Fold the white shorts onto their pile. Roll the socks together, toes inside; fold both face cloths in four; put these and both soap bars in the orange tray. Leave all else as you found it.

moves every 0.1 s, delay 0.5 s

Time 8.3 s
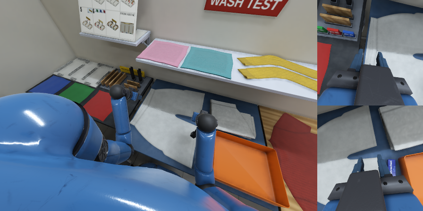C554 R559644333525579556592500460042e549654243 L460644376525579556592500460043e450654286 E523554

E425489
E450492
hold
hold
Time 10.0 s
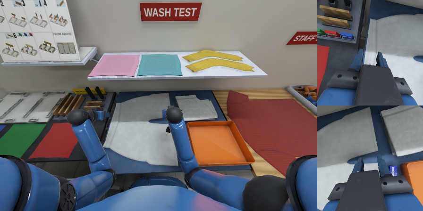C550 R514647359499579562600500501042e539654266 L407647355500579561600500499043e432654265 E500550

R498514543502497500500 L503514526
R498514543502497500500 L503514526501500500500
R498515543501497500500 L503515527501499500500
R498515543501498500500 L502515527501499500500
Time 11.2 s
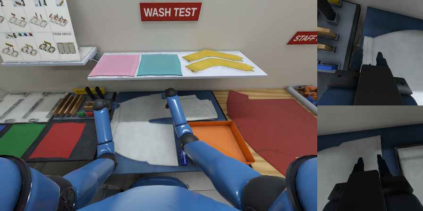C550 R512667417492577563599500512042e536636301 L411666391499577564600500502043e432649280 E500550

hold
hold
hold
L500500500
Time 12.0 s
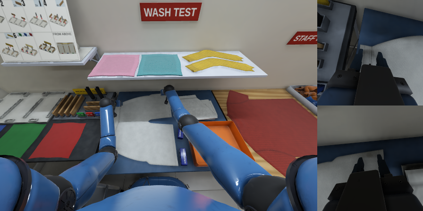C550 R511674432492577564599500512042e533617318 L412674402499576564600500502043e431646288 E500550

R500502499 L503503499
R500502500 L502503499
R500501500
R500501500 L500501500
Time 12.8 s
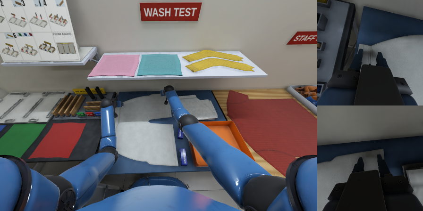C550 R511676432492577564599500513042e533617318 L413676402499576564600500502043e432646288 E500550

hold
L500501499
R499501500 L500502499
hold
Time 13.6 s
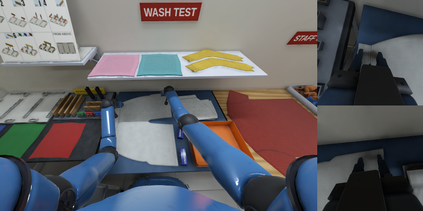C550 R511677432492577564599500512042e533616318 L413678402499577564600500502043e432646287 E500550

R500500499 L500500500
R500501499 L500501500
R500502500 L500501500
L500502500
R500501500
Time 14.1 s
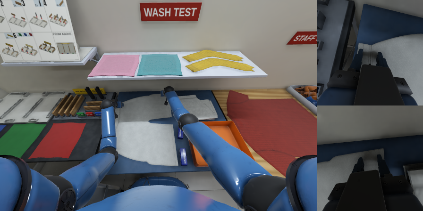C550 R511677432492577564599500513042e533616319 L413678402499576564600500502043e432646287 E500550

R500501500 L500503500
R500501500
R500502500
hold
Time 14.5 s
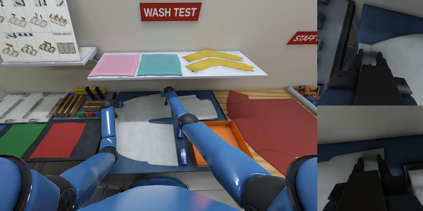C550 R511678432492577564599500513042e533616319 L413678402499576565600500502043e432646287 E500550

L500504500
R500502500
hold
R500503500500500500494 L500504500499500500493
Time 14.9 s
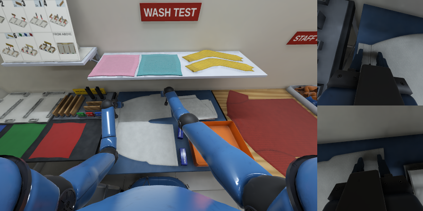C550 R511678433492577564599500513042e533615319 L413678402499576565600500502043e432646288 E500550

hold
hold
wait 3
R500503500499500500494 L500504500499500499495
hold
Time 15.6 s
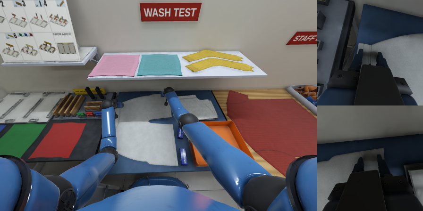C550 R511679433492576564599500513042e533616319 L413678403498576565600501502042e432646288 E500550

hold
hold
R500503500500500500495 L500504500499500500494
hold
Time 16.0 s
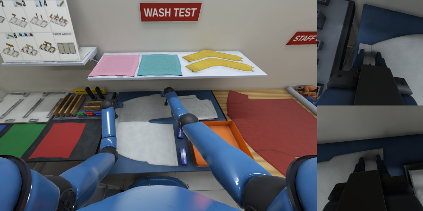C550 R511679433492576564599500513031e533616319 L413678403498576565600500502031e432646288 E500550

L501505500
hold
R500504500499500500494 L501504500499500499495
hold
R501503500
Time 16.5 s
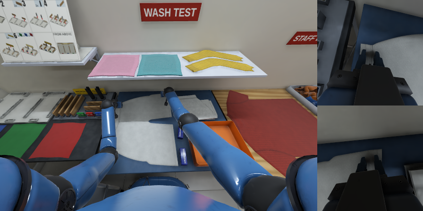C550 R511679433492576564599500513026e533616319 L412678403499576565600500502025e432646288 E500550

hold
R500503500499500499495 L500505500499500500494
R500504500 L500504500
hold
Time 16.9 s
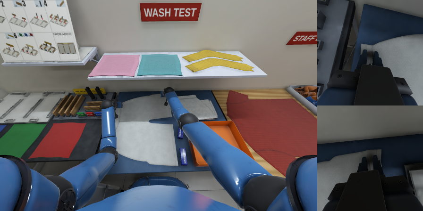C550 R511679433492576564599500513020e533615319 L413678403499576565600500502021e432646288 E500550

R501503500
R501503500500500500495 L501504500499500500494
hold
hold
R500504500 L500505500
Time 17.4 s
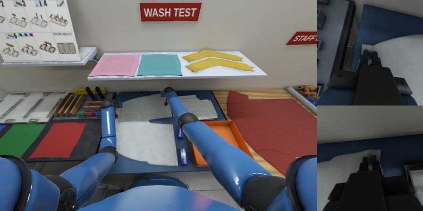C550 R511679433492576564599500513015e533615320 L412678403498576565600500502016e432646288 E500550

R500504500499500500496 L500505500500500499497
L500504500
L500504500499500500500
hold
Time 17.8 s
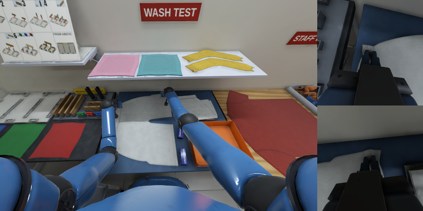C550 R511679433492576564599500513011e533616319 L413678403498576565600500502010e432646288 E500550

hold
hold
hold
hold
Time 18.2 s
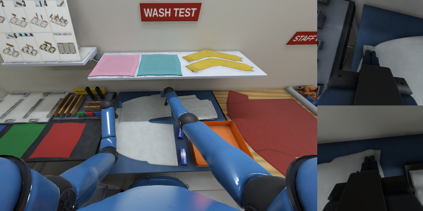C550 R511679433492576564599500513006e533615320 L413678403499576565600500502006e432646288 E500550

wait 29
L500503500
L500504500
L500504500499500500495
hold
hold
hold
hold
L500505500
hold
hold
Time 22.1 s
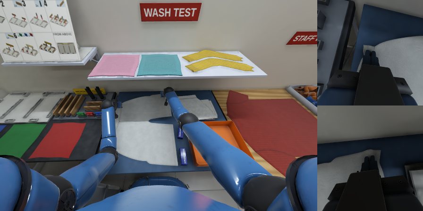C550 R511679433492576564599500513006e533615320 L413678403499576565600500502006e432646288 E500550

hold
R501505500 L500506500
hold
R501504500
hold
hold
L500505500
hold
R501505500
L500506500
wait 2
R501499496 L500502498
R501493491499501500500 L500499494498500500500
R501485486500502500490 L500494491
R501480480500502499500 L500489487499501500500
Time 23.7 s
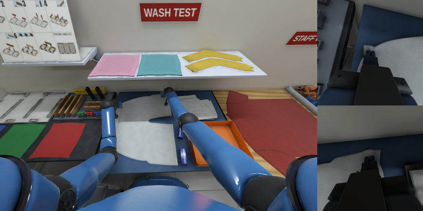C550 R511679433491576564599500513006e533615320 L413678403498576565600500502003e432646288 E500550

R501478475 L499486484
R501478472501501500500 L499487483
R501480471501502500500 L501488483501500500500
R500481471501502500500 L501488483
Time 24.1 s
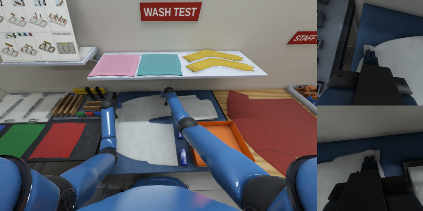C550 R511677429492577564599501512006e533620315 L413678400499577564600500502003e432647286 E500550

R500481471501502500500 L500488483501500500500
R501480471 L500488483
R501479471500502500500 L500488483
R500479472501502500500 L500487483501500500500
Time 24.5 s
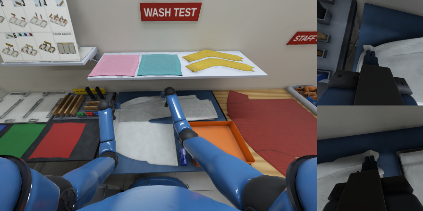C550 R511667418494576564600500510004e535632305 L413672394499577564600500501003e432649283 E500550

R500480472501502500500 L500488483
R500481471 L500489483
R500482470500502500500 L501489482501501500500
R501483470500502500500 L501489482
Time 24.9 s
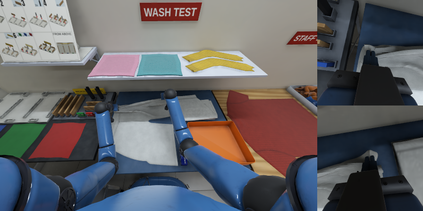C550 R512658405496575565600500507004e535640295 L413667386499576565600500501003e433651277 E500550

R501482469501502500500 L500490482
R500482468501502500500 L500490481
R500484468500502500500 L500490481
R500485468500502500500 L500491481501500500500
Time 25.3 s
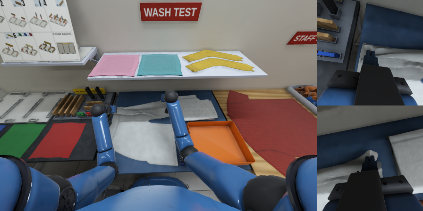C550 R512650392497575566600500504004e535645288 L413662378499575566600500501003e434653272 E500550

R501489468500502500500 L500493481
R501492467500502499500 L501496480
R501496466500502499500 L501498480
R500500465499502500500 L500500479499501500500
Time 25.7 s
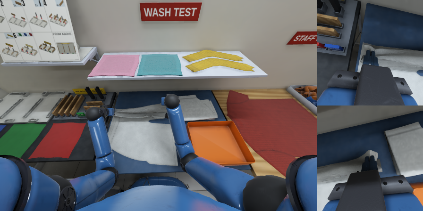C550 R512642378499574567600500501004e536648281 L413657370500575566600500500003e435654266 E500550

R501503465499503500500 L500502479
R501504465499503500500 L500502479499500500500
R501505465498502500500 L501503479499500500500
R501507465498502500500 L501504479498500500500
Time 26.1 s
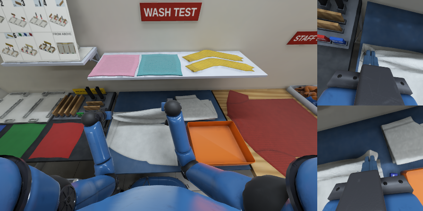C550 R512637363501574568600499499003e536651274 L413654361500574567600500500003e436656260 E500550

R501508466498502500500 L500504479
R501509467498502500500 L500505480498501500500
R501511467498502500500 L500507480
R501514468498502500500 L500509481498500500500
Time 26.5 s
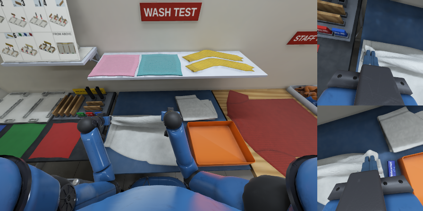C550 R513639347504574567600500495003e538654264 L413655352500575566600500500003e438657253 E500550

R501518469498502500500 L500510481498500500500
R500521470497502500500 L501511482498500500500
R500522470497502501500 L501513482497500500500
R501522471 L500513483497500500500
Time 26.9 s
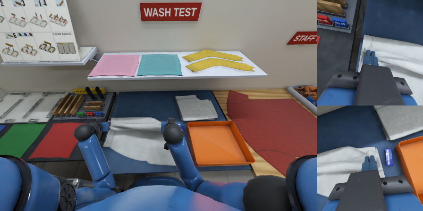C550 R513643332505576564600500492003e543657253 L413657342501577564600500499003e441657246 E500550

R501522472498501500500 L500513483498500500500
R501522473497502500500 L500513484498500500500
R501522475 L500511488
R501521479498501500500 L500506494
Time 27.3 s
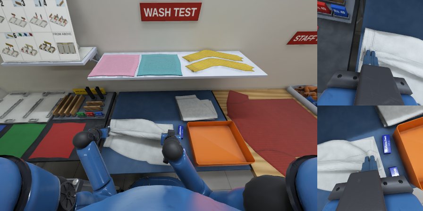C550 R513651318507578562599499489003e552657242 L413662334501579562600500499003e445657238 E500550

R501513488
hold
hold
hold
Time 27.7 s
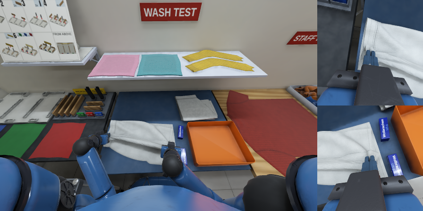C550 R513661306508580559599500487003e564656234 L413668327501581559600500499003e450656232 E500550

hold
hold
hold
hold
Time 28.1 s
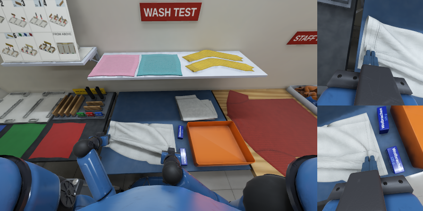C550 R513665301508581558599500486003e571654232 L413669326501581559600500499003e451655230 E500550

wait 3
R500500501 L500499501
R500500502 L500500503 B498500500
R500500504 L500500504 B496500500
R500499505 L499499505 B494500500
R500499506 L499499506 B493500500
R500499508 L500500507 B491500500
R501499509 L500500509 B490500501
